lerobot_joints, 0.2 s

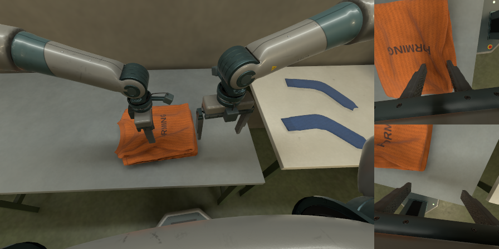R joints 105 39 -111 139 -91 74 -84, 405 -159 1008, -1 0 -100, 3 -100 0, 128. L joints 99 25 -115 122 86 -68 7, 472 81 945, 0 1 -100, -100 -2 0, 52. Torso joints 769. Base. Head -8 55. Camera 127 -11 1483, 56 -8 -82, -14 -99 0
{"right_j1.pos": 104.6, "right_j2.pos": 38.8, "right_j3.pos": -110.7, "right_j4.pos": 138.8, "right_j5.pos": -91.0, "right_j6.pos": 73.9, "right_j7.pos": -83.6, "right_grip.pos": 100, "left_j1.pos": 99.5, "left_j2.pos": 24.7, "left_j3.pos": -115.2, "left_j4.pos": 122.0, "left_j5.pos": 85.9, "left_j6.pos": -67.9, "left_j7.pos": 7.5, "left_grip.pos": 41, "t1.pos": 769.2, "forward.pos": 0.0, "left.pos": 0.0, "turn_left.pos": 0.0, "pan.pos": -7.9, "tilt.pos": 55.1}

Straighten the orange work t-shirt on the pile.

{"right_j1.pos": 104.6, "right_j2.pos": 38.8, "right_j3.pos": -110.6, "right_j4.pos": 138.8, "right_j5.pos": -91.0, "right_j6.pos": 73.9, "right_j7.pos": -83.6, "right_grip.pos": 100, "left_j1.pos": 99.3, "left_j2.pos": 23.9, "left_j3.pos": -114.8, "left_j4.pos": 121.1, "left_j5.pos": 86.2, "left_j6.pos": -67.9, "left_j7.pos": 7.4, "left_grip.pos": 41, "t1.pos": 769.2, "forward.pos": 0.0, "left.pos": -0.2, "turn_left.pos": 0.0, "pan.pos": -7.9, "tilt.pos": 55.1}
